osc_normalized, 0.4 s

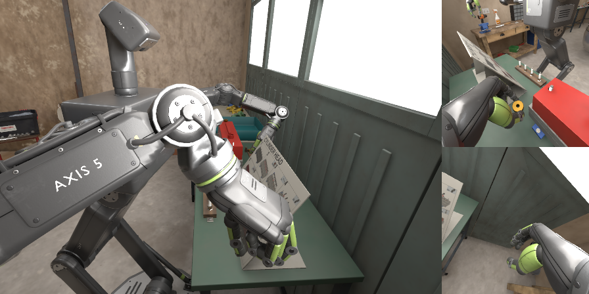R 413 -325 1136, -1 0 -100, 100 1 -1, 25, tips 15 27 124, 24 67 126, 6 67 125, -10 40 66, -21 39 60. L 378 399 974, -50 1 -87, 7 100 -3, 12, tips 15 -26 124, 15 -61 125, 7 -45 62, -10 -42 56, -22 -42 51. Base. Camera 400 -566 1403, -16 90 -40, 98 19 3

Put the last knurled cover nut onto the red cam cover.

[0.000, 0.000, 0.000, 0.000, 0.000, 0.000, 0.48, 0.000, 0.000, 0.000, 0.000, 0.000, 0.000, 0.000, 0.000, 0.000, 0.000, 0.000, 0.000, 0.000, 0.000, 0.000, -0.092, 0.018, 0.291, -0.009, -0.006, 0.450, 1.00, 0.000, 0.000, 0.000, 0.000, 0.000, 0.000, 0.000, 0.000, 0.000, 0.000, 0.000, 0.000, 0.000, 0.000, 0.000, 0.000, 0.000, 0.000]
